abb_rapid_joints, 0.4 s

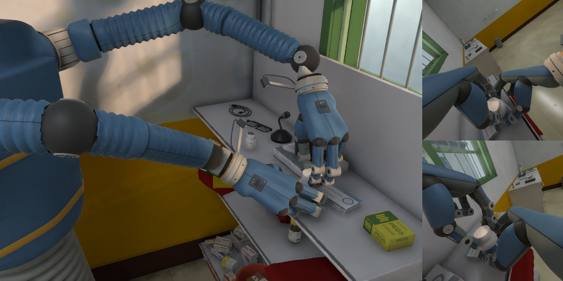R joints 92 -16 54 63 32 53 -2, 840 320 51, 47 67 -57, 82 -58 -1, 57, tips 28 32 198, 42 115 200, 12 115 199, -19 69 90. L joints 108 39 56 66 -44 -46 -44, 845 329 124, 0 1 -100, -63 77 1, 44, tips 26 -39 198, 42 -108 199, 11 -110 199, -19 -69 90. Torso joints 367. Camera 968 -629 710, -36 81 -46, 92 40 -2
T_ROB_R: MoveAbsJ [91.8,-16.3,54.0,63.5,32.0,53.0,-2.2], vmax, fine, tool0;
T_ROB_R: g_MoveTo 57.0;
T_ROB_R: Set_thumb [27.6,31.9,198.0];
T_ROB_R: Set_index [42.1,115.2,200.0];
T_ROB_R: Set_middle [11.5,114.5,199.3];
T_ROB_R: Set_ring [-18.7,68.8,90.3];
T_ROB_L: MoveAbsJ [107.7,39.5,56.1,65.9,-43.7,-45.9,-43.6], vmax, fine, tool0;
T_ROB_L: g_MoveTo 44.2;
T_ROB_L: Set_thumb [26.5,-38.9,197.8];
T_ROB_L: Set_index [41.9,-108.0,199.2];
T_ROB_L: Set_middle [10.7,-109.9,198.9];
T_ROB_L: Set_ring [-19.3,-69.0,89.6];
Set_torso [367.5];

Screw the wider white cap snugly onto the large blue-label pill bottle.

T_ROB_R: MoveAbsJ [91.8,-16.4,53.8,63.8,31.5,53.2,-1.9], vmax, fine, tool0;
T_ROB_R: g_MoveTo 42.1;
T_ROB_R: Set_thumb [28.4,64.6,190.9];
T_ROB_R: Set_index [40.3,97.0,196.0];
T_ROB_R: Set_middle [10.8,98.6,194.4];
T_ROB_R: Set_ring [-18.7,68.9,90.3];
T_ROB_L: MoveAbsJ [101.6,36.6,63.6,54.6,-38.0,-59.1,-64.2], vmax, fine, tool0;
T_ROB_L: g_MoveTo 29.5;
T_ROB_L: Set_thumb [29.5,-69.3,190.2];
T_ROB_L: Set_index [39.9,-94.1,196.0];
T_ROB_L: Set_middle [10.2,-97.1,194.6];
T_ROB_L: Set_ring [-19.4,-69.0,89.5];
